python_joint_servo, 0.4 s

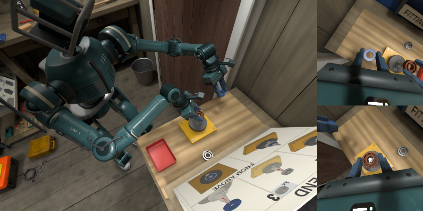R joints 76 1 -69 79 -130 77 37, 559 127 148, 49 35 -80, 58 -82 0, 46. L joints 61 44 -39 94 -125 88 20, 603 277 170, 55 -10 -83, -19 -98 0, 34. Torso joints 364. Base. Camera 666 -283 792, -37 46 -81, 84 53 -8
right.servo_j([1.333, 0.017, -1.208, 1.378, -2.272, 1.344, 0.640])
right.gripper.move(0.046)
left.servo_j([1.065, 0.760, -0.673, 1.633, -2.177, 1.542, 0.354])
left.gripper.move(0.034)
torso.move(0.364)
base.move(0.000, 0.000, 0.000)

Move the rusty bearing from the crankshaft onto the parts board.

right.servo_j([1.332, 0.210, -1.166, 1.527, -2.267, 1.429, 0.720])
right.gripper.move(0.036)
left.gripper.move(0.001)
